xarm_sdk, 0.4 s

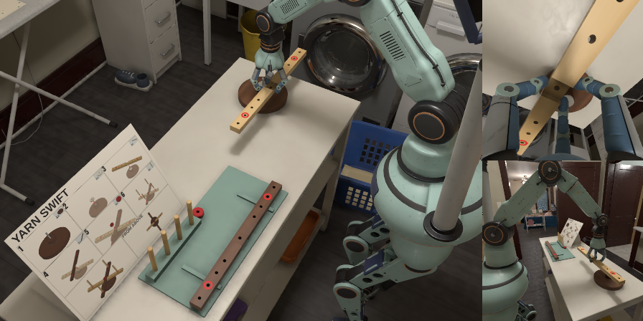R 475 -208 126, 0 0 -100, 98 -22 0, 38, tips 0 -34 147, 22 12 145, -19 12 146. Base. Camera 160 992 1182, 21 -62 -76, -95 -32 0
arm.set_servo_cartesian([475.0, -208.0, 125.7, -179.8, -0.2, 77.5])
arm.set_gripper_position(226)
arm.move_thumb(0.0, -33.7, 146.6)
arm.move_index(21.7, 12.4, 144.9)
arm.move_middle(-18.6, 11.7, 146.3)
base.move(0.0, 0.0, 0.0)

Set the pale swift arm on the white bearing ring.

arm.set_servo_cartesian([518.0, -277.9, 125.4, -180.0, 0.1, 77.4])
arm.set_gripper_position(136)
arm.move_thumb(0.0, -25.8, 144.4)
arm.move_index(22.3, 8.8, 144.5)
arm.move_middle(-17.4, 4.9, 144.8)
